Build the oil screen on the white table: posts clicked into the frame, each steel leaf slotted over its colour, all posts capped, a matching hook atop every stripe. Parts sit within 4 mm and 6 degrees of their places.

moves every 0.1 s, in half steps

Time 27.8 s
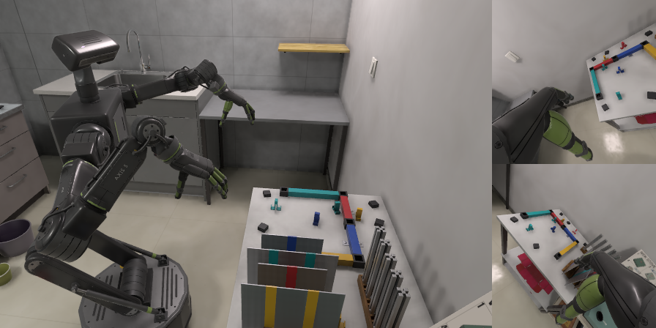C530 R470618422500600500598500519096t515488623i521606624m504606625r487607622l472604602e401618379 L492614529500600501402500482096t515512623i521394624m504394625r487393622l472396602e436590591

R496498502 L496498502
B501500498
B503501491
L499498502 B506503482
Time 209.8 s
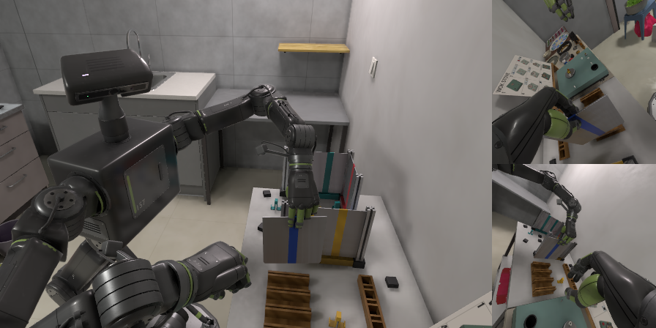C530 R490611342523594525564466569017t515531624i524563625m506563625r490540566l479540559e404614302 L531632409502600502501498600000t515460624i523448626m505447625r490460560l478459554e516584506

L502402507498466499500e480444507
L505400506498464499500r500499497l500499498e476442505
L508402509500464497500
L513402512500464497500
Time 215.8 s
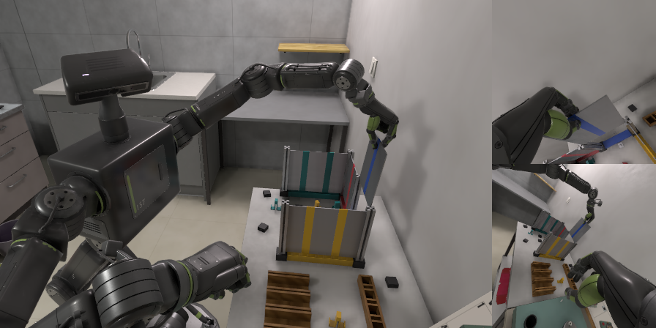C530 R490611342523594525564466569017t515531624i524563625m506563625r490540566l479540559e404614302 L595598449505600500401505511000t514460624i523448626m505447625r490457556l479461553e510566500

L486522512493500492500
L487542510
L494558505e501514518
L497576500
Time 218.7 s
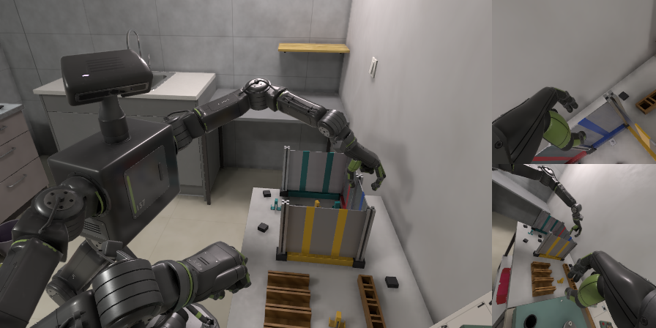C530 R490611342523594525564466569017t515531624i524563625m506563625r490540566l479540559e404615302 L590632450507600497403508524047t515484624i523422625m506422625r490459562l479462558e511581516

L444502518503536500500r500500502e475508553
L438518518503538500500r500500502l500499501e473510552
L440526517503538500500e474522551
L442532516503538502500r500500502l500499501e476528545
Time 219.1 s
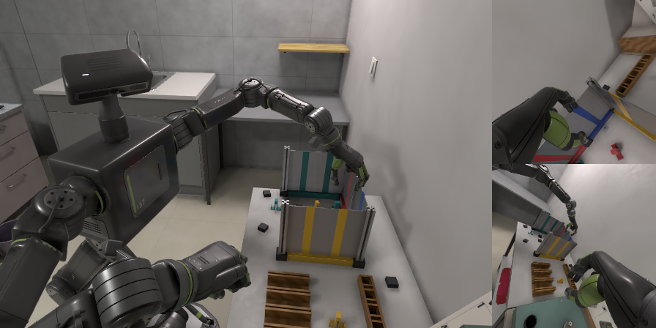C530 R490611342523594525564466569017t515531624i524563625m506563625r490540566l479540559e404614302 L578636454507600497413507549047t515485624i523422625m506422625r490460565l479461559e505584527

L444532515503538502500e477526540
L444534515502538501500e477526537
L444534515502540501500
L444538515503540502500
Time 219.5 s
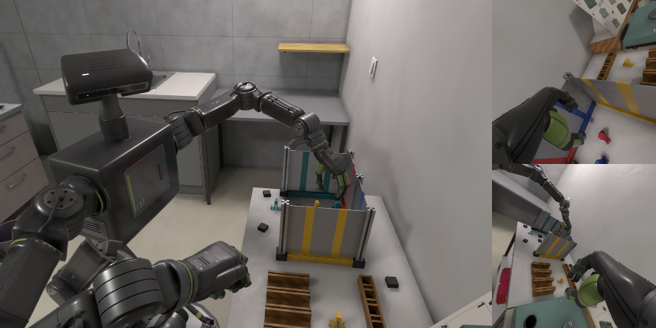C530 R491611342523594525564466569017t515531624i524563625m506563625r490540566l479540559e404614302 L566643457505600498431505572047t515485624i523422625m506422625r490460566l479461559e500590536

L446536512502538501500
L448538513502538501500
L446538515502540501500
L445538513502540501500
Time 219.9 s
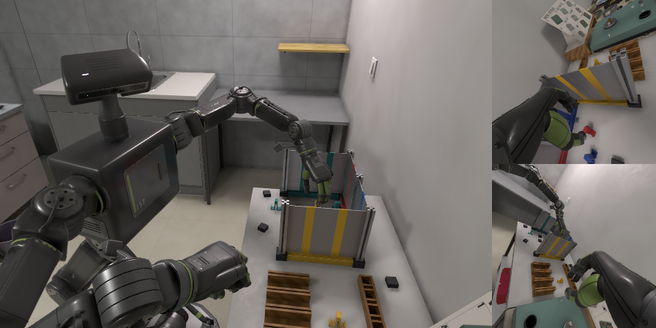C530 R491611342523594525564466569017t515531624i524563625m506563625r490540566l479540559e404614302 L555652460504600498454504589047t515485624i523422625m506422625r490460566l479461559e495595541

L448538513502538501500
L449538511502538501500
L449538511502538501500
L448540513502540501500
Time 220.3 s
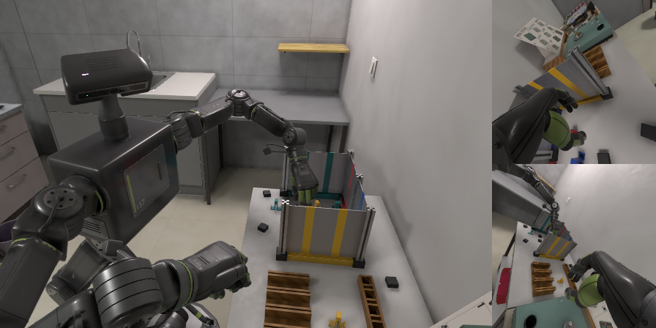C530 R491611342523594525564466569017t515531624i524563625m506563625r490540566l479540559e404614302 L544660462503600498481502598047t515485624i523422625m506422625r490460566l479461559e493599544

L446540515502540501500
L449540514502538501500
L449540514502538501500
L449540514502538501500
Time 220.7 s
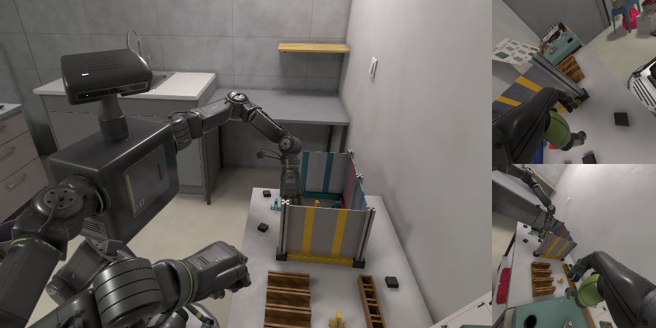C530 R491611342523594525564466569017t515531624i524563625m506563625r490540566l479540559e405614302 L533670465501600499509501600047t515485624i523422625m506422625r490460566l479461559e491602545

L449540514500538500500e500504497
L449540514500540500500
L451542515500538500500
L454542515502536501500
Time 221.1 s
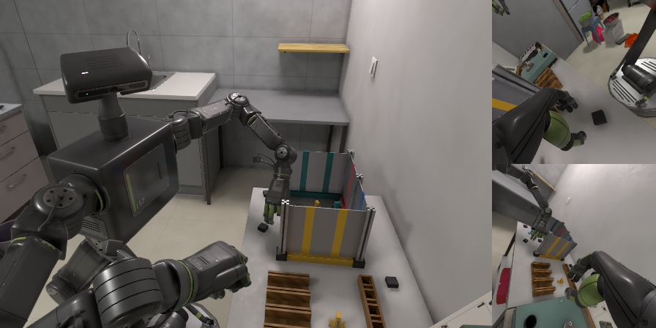C530 R491611342523594525564466569017t515531624i524563625m506563625r490540566l479540559e404614302 L523679468501600499537501593047t515485624i523422625m506422625r490460566l479461559e491603545

L459538511500534503500
L471532508499526502500
L482524507500518500500
L490512503
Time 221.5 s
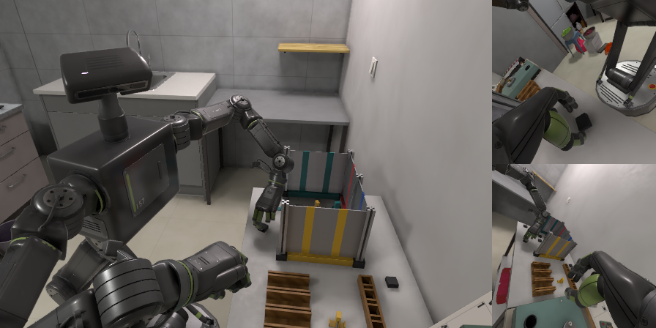C530 R491611342523594525564466569017t515531624i524563625m506563625r490540566l479540559e404614302 L516686470500600499555501584047t515485624i523422625m506422625r490460566l479461559e493605543

hold
L497498500500500500500
hold
L500500500t500495500i500504500m500505500
L502510501501500498500
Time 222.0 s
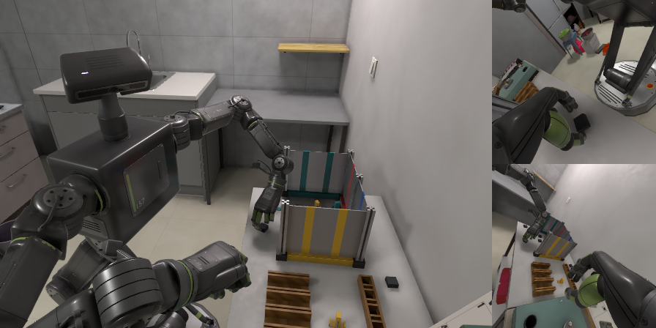C530 R491611342523594525564466569017t515531624i524563625m506563625r490540566l479540559e404614302 L516687470500600499556501583046t515484624i523422625m506423625r490460566l479461559e493606543

L500520503i500504500m500505500
L499522504t500496500i500504500m500505500
L499516502i500504500m500505500
Lt500497500i500504500m500505500
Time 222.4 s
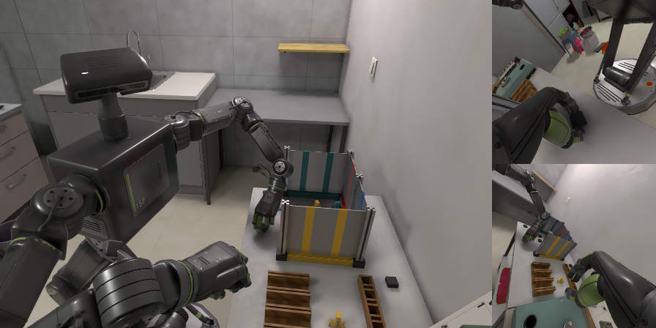C530 R491611342523594525564466569017t515531624i524563625m506563625r490540566l479540559e404614302 L516691471500600500556500583034t515478624i523428625m506430625r490460566l479461559e495607542

Lt500496500i500504500m500505500
L499498502i500504500m500505500
Lt500496500m500505500
Lt500501500i500504500m500500499
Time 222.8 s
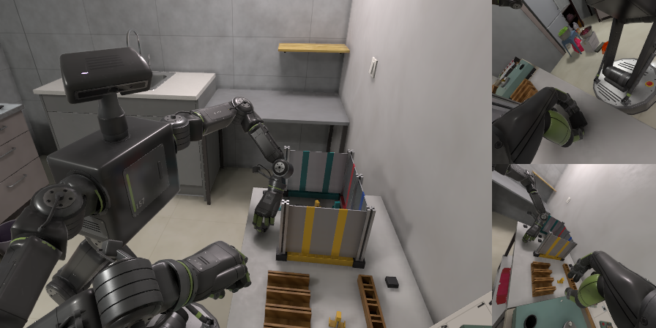C530 R491611342523594525564466569017t515531624i524563625m506563625r490540566l479540559e404614302 L516692471500600500556500583028t515476624i523432625m506434626r490460566l479461559e495607542

L497496500m500499499
L497482500i500504501
L498464499501498498500t501482496i499505499m499509498r500500499l500500499
L498442499501494498500t503466488i498512495m499516494r500500497l500500497
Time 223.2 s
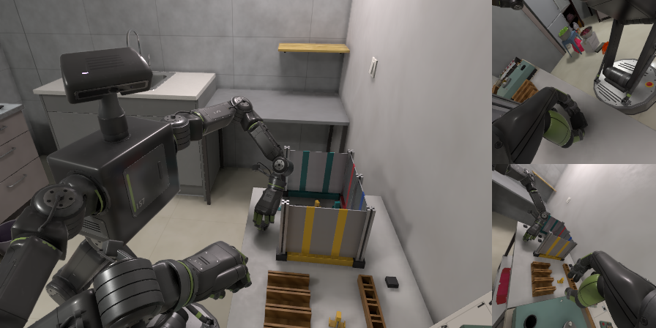C530 R491611342523594525564466569017t515531624i524563625m506563625r490540566l479540559e404614302 L516688471501600500555500583027t515477624i523435626m506434625r490460566l479461559e493606543

L500422497504490498500t505455480i497519492m499521491l501500497
L502408491504488498500i498520492m499521490r500500497
Re501500498 L505402484502486497500i498521492m499522489r500500497l501499498e487478510
L513404472501482498500l501500498
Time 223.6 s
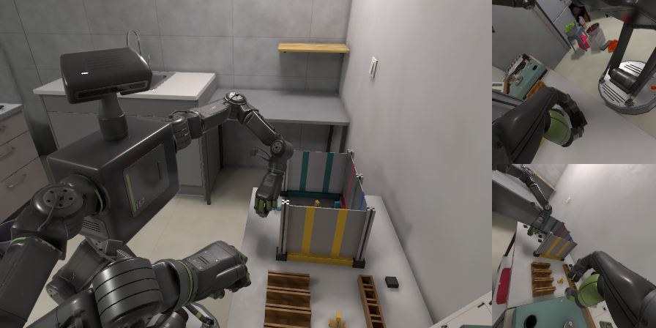C530 R491611342523594525564466569017t515531624i524563625m506563625r490540566l479540559e404614302 L517670469503600502548497588023t515473624i523434625m506435625r491460562l479461556e489602547

L522406464501480498500r500500497l500500498
L527408461501478498500r499500497l500500498
L532410461500478500500
L532410461499478502500r500499497l500499498
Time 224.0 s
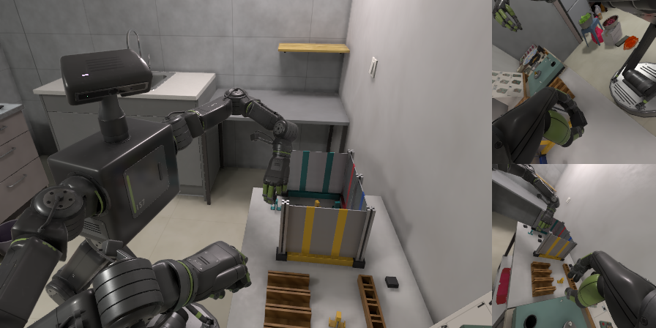C530 R491611342523594525564466569017t515531624i524563625m506563625r490540566l479540559e404614302 L523650461503600503534496594023t515473624i523434625m507435625r490460559l479460554e492597544

L529412459497480500500e525466474
L522420444497482500500e530462467
L516434432497484500500r499499499l500499499e535460457
L511456426496486502500e536466452
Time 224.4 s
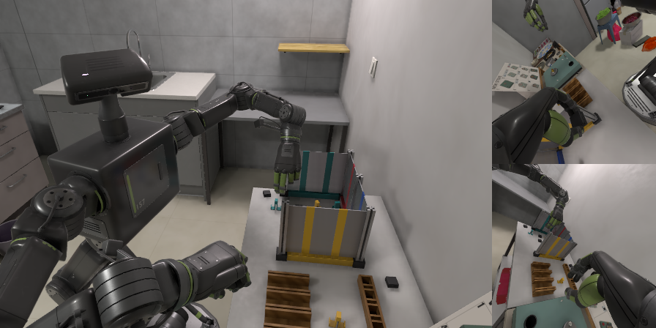C530 R490611342523594525564466569017t515531624i524563625m506563625r490540566l479540559e404614302 L528634449502600502520498598023t515473624i523434625m507435625r490459557l479459552e499590537

L506476426496490502500e533470453
L501496443496492502500r500499499l500499499e525482464
L498506466e517496478
Re504506501 L498508486
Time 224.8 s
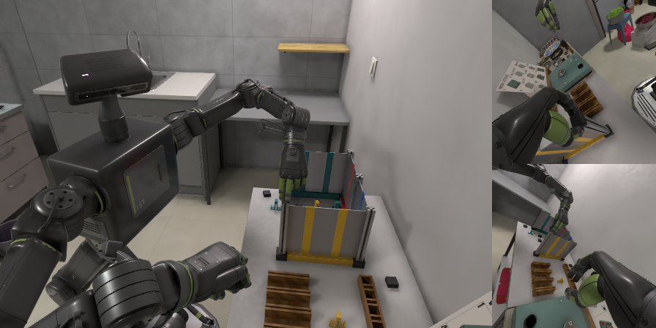C530 R491611342523594525564466569017t515531624i524563625m506563625r490540566l479540559e404614302 L529632437500600500514500599023t515473624i523434625m507435625r490458556l478458551e504586529

hold
hold
hold
L498502503494502485500
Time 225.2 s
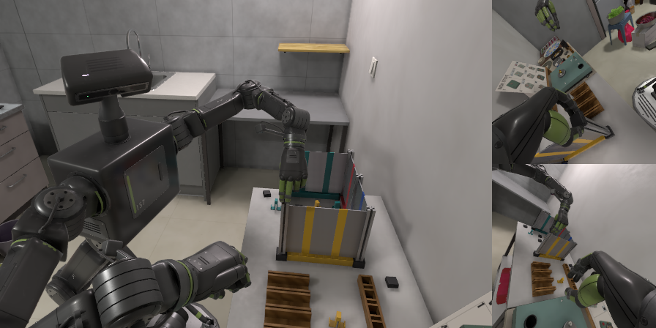C530 R490611342523594525564466569017t515531624i524563625m506563625r490540566l479540559e405614302 L529632436500600500515500599023t515473624i523434625m507435625r490458556l478458551e505586529

L496504505491504473500
L495504506493504480500
L498504503
L499508502
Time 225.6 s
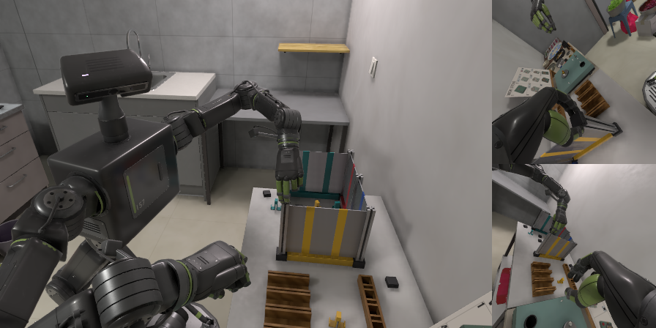C530 R490611342523594525564466569017t515531624i524563625m506563625r490540566l479540559e404614302 L529633437513599495517503599023t515473624i523434625m507435625r490458556l478458551e502588532

L498510499
hold
hold
hold
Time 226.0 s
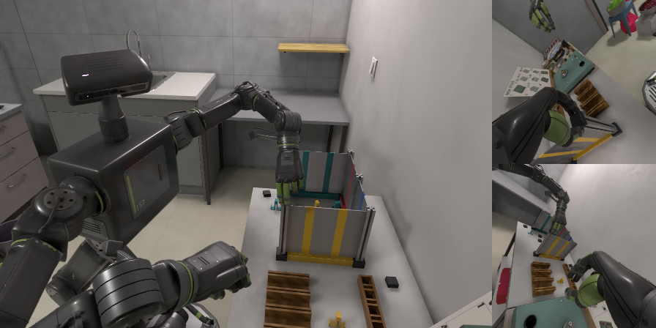C530 R491611342523594525564466569017t515531624i524563625m506563625r490540566l479540559e405615302 L529635436513599495517503599023t515473624i523435625m507435625r490458556l478458551e502588532

L498504503
L498508503
L499514502
L499522502
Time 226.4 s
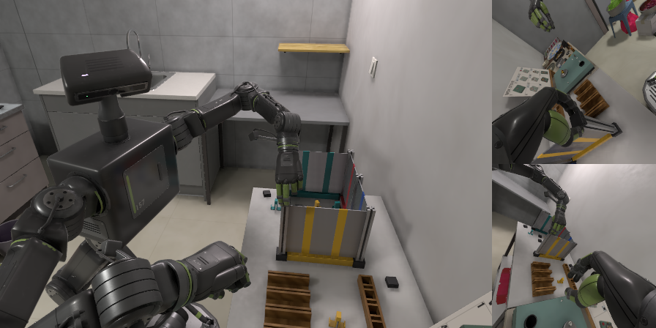C530 R490611342523594525564466569017t515531624i524563625m506563625r490540566l479540559e405614302 L529636436513599495517503599023t515474624i523435625m507435625r490458556l478458551e502589532

L499526502
L498528503e501500498
Li498519493m498522489r500499500e500498500
Lm498521491
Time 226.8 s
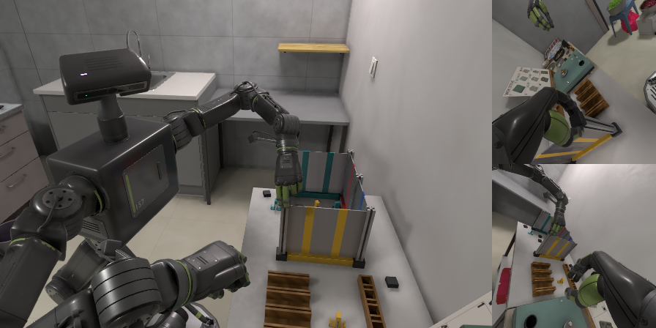C530 R490611342523594525564466569017t515531624i524563625m506563625r490540566l479540559e405614302 L529637436514599494517504599023t515474624i523435624m508435624r490457556l478458551e502588532

hold
hold
L500510503t502477493i499510497m499511496
L500500503t501500500i500501500m501500500
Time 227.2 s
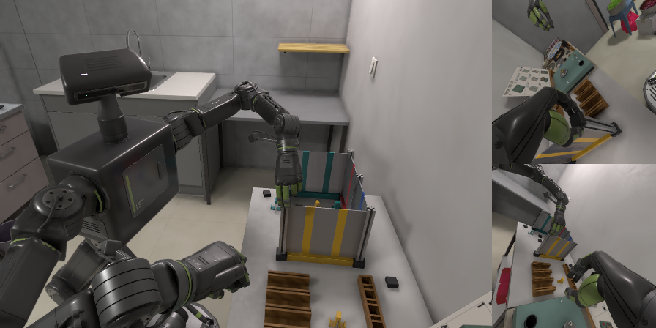C530 R490611342523594525564466569017t515531624i524563625m506563625r490540566l479540559e405614302 L529637436513599495517503599024t515474624i523435625m506435625r490457556l478458551e502588532

L499498502t500502500i500498500m501498500
L499496502t500504500i500496500m501496500
L498482503t500510500i500489500m501490500r500501502l500501501
L498468503t500511500i500486501m500488500r500502505l501503503
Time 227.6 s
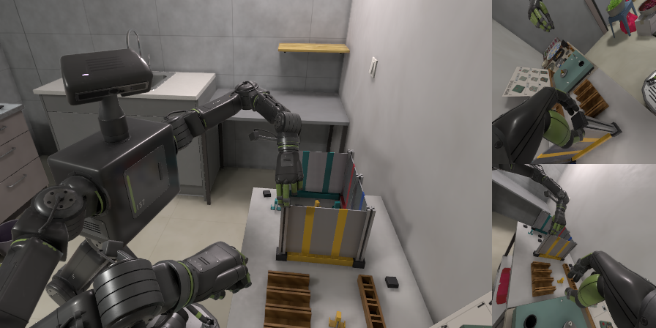C530 R491611342523594525564466569017t515531624i524563625m506563625r490540566l479540559e404614302 L529635436513599495517503599038t515481624i523427625m508428625r490457557l478458551e502588532

L498462503500490500500t500507500i500492500m499491500r500501504l501502506
L501464506500480500500t500501500i500498500m499497500r500503504l500501504
L508464516500474500500m499500500r500502504l500500502
L514468528501468498500l500500502
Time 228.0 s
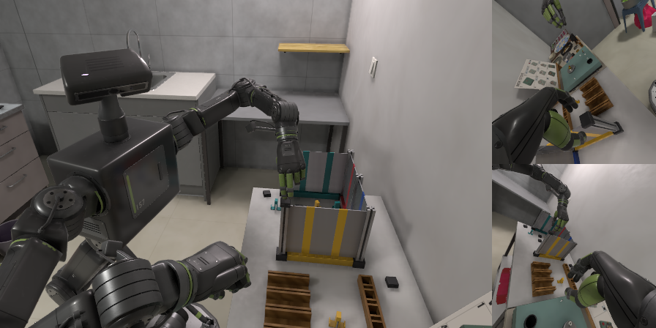C530 R490611342523594525564466569017t515531624i524563625m506563625r490540566l479540559e404614302 L530627439513599497502503600047t515485624i523422625m507422625r490461562l478460556e500586534

L519486542503464500500
L523504550502464501500r500500502
L526518552502462501500l500500502e473510529
L524528551501462498500r500500502
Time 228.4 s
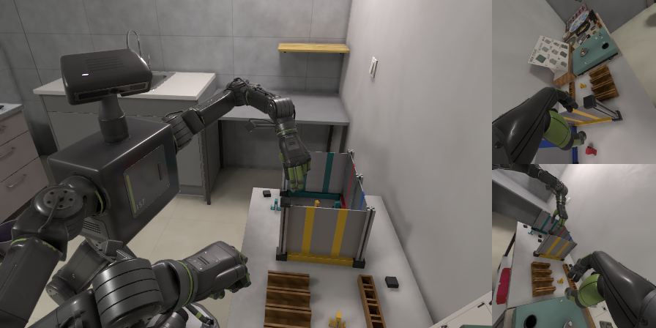C530 R491611342523594525564466569017t515531624i524563625m506563625r490540566l479540559e404614302 L536629449513599502474501597047t515485624i523422625m506422625r490461565l478460558e495587540

L524536551501464498500r500499501
L524542551502464501500r500499501l501500501
L526550552503462500500
L526560552503462500500l501501501
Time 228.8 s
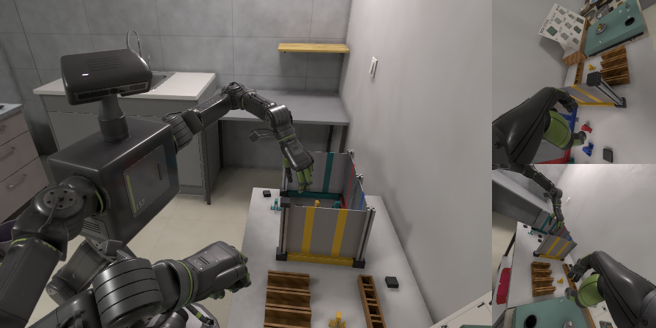C530 R491611342523594525564466569017t515531624i524563625m506563625r490540566l479540559e404614302 L541639460512599507449500586047t515485624i523422625m506422625r490460566l479460559e490593545

L525568554503462500500
L522576554503464500500
L521578556503464500500
L518578559504462498500
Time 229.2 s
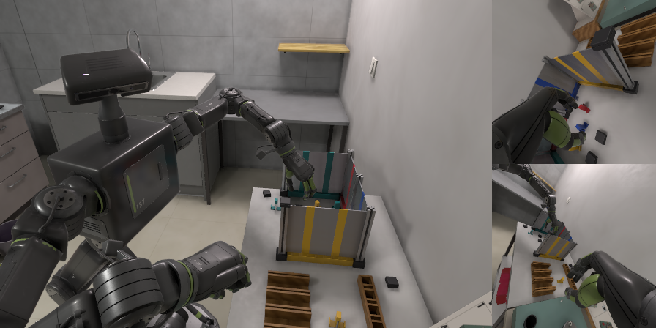C530 R491611342523594525564466569017t515531624i524563625m506563625r490540566l479540559e405614302 L547656472509599511427499569047t515485624i523422625m506422625r490460566l479461560e486599549

L517574560502462497500
L515568559502464497500
L515562559504462498500
L513558555504462498500
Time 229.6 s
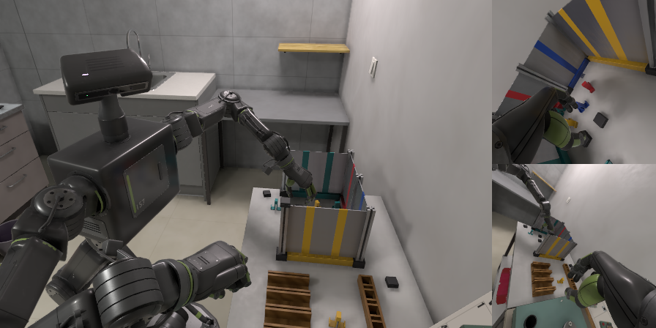C530 R491611342523594525564466569017t515531624i524563625m506563625r490540566l479540559e405614302 L550671485506599515411499546047t515485624i523422625m506422625r490460566l479461560e484602550

L513554552502462497500
L511552548502464497500
L510548543504466498500
L509544534502468497500
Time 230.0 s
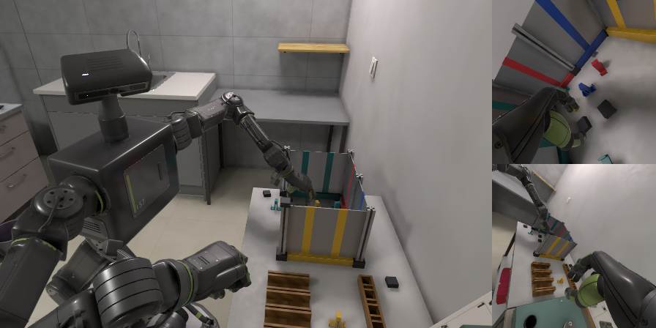C530 R491611342523594525564466569017t515531624i524563625m506563625r490540566l479540559e405614302 L553682495503598519402499521047t515485624i523422625m506422625r490460566l479461560e485604549

L506534525502474497500
L502524514501484498500
L499512504501492498500
L497502500
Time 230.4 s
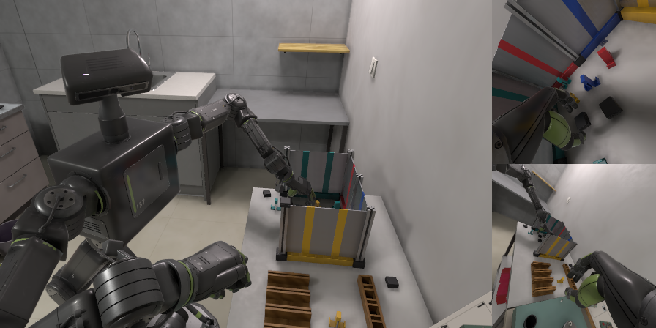C530 R491611342523594525564466569017t515531624i524563625m506563625r490540566l479540559e405614302 L554687497502598520401500510047t515485624i523422625m506422625r490460566l479461560e488604547

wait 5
L498498499
hold
hold
hold
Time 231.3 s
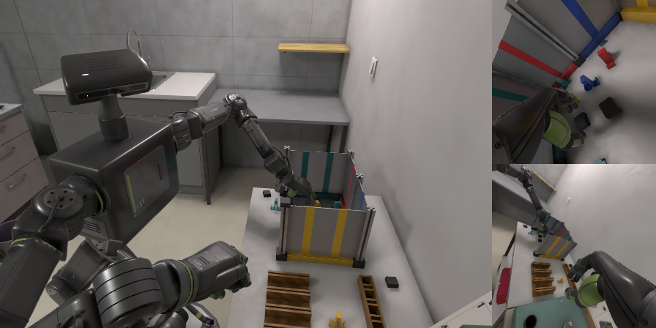C530 R491611342523594525564466569017t515531624i524563625m506563625r490540566l479540559e405614302 L554687497503598520401501511047t515485624i523422625m506422625r490460566l479461560e488604547

L499510502502502501500t500495500i500504500m500505500
L499520504502504501500
L499520504503504500500t500495500i500504500e501512498
L499514502t500496500i500504500m500505500e498512499
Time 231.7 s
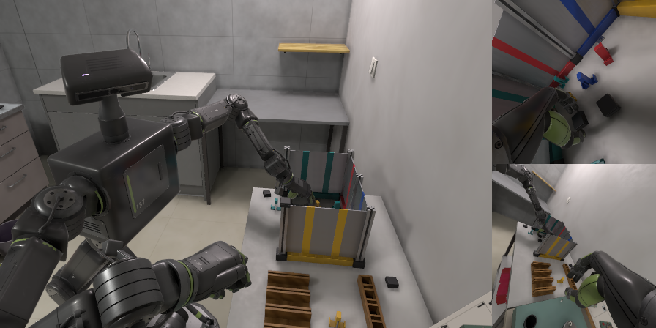C530 R491611342523594525564466569017t515531624i524563625m506563625r490540566l479540559e405615302 L554691498503598521401500513038t515480624i523426625m506427625r490460566l479461560e489605546

Lt500496500i500504500
Lt500496500i500504500m500504500
L497498500t500496500i500504500m500505500
Lt500496500i500504500
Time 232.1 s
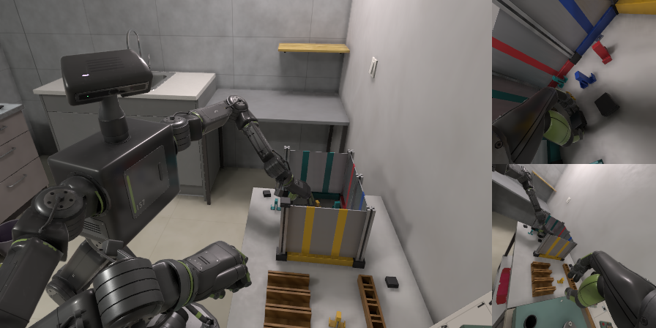C530 R491611342523594525564466569017t515531624i524563625m506563625r490540566l479540559e405615302 L554692498503598521401500513029t515476624i523431625m506432625r490460566l479461560e489606546

Lt500496500i500504500m500505500
L497496500t500501500i500504500m500499500
L498480499t500491498i500503499m500504498l500500499
L500460500t502474491i499510497m499511495r500500497l500500498
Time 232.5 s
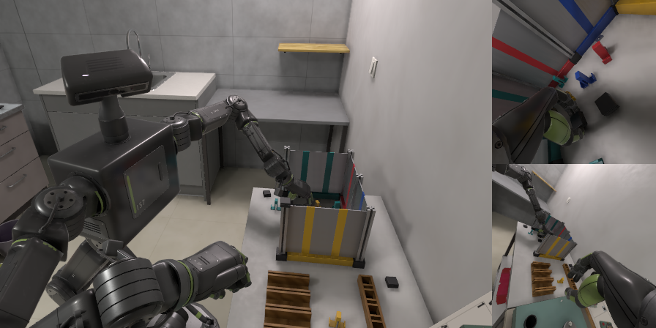C530 R491611342523594525564466569017t515531624i524563625m506563625r490540566l479540559e405615302 L554690497503598521401500513027t515476625i524434625m506433625r490460566l479461560e489606547

L506434502t505459482i498517494m499519492l500500497
L514414505t505457480i497520493m499521491r500500497l501500497
L528404506i497521492m499522490r500500497
L543404510r500500497l501499497
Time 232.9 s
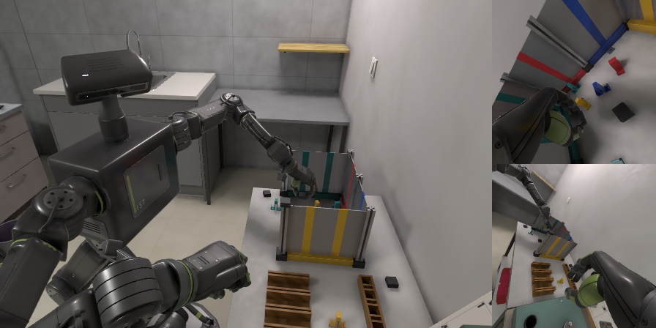C530 R490611342523594525564466569017t515531624i524563625m506563625r490540566l479540559e405615302 L557674498503598521401500513023t515472624i523433625m506434625r490460563l479461557e485604549

L559408515502498501500r500500497
L570416518r500500497l500500498
L570416520r500500497l500500498
L563414526
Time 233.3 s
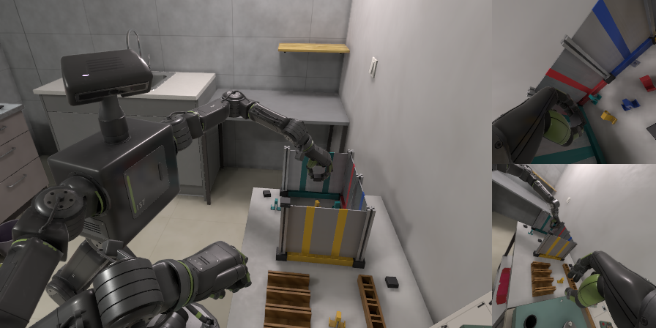C530 R491611342523594525564466569017t515531624i524563625m506563625r490540566l479540559e405615302 L571655502502598522401499512023t515473624i523434625m505434625r491460559l479461554e489601547

L555408529e520476483
L550410533r499499498l500499499e518472483
L561420536500500497500e527470475
L575438537
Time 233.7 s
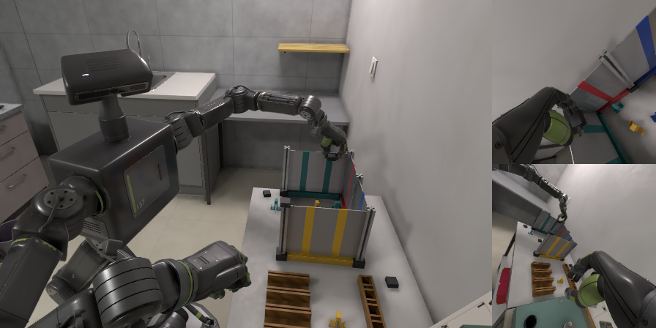C530 R490611342523594525564466569017t515531624i524563625m506563625r490540566l479540559e404614302 L584637509503598522401500512023t515473624i523434625m505434625r490459557l479460552e493595543

L583458533498500499500t504459480r500498499l500499499
L579476528
L561492522
L539502515
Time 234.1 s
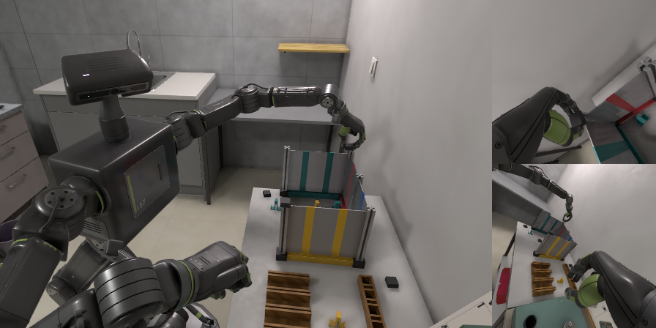C530 R491611342523594525564466569017t515531624i524563625m506563625r490540566l479540559e405614302 L601631515502598521401500512023t515472624i523433625m505434625r490458556l478459551e503592532

L517506508
hold
L497498500
hold
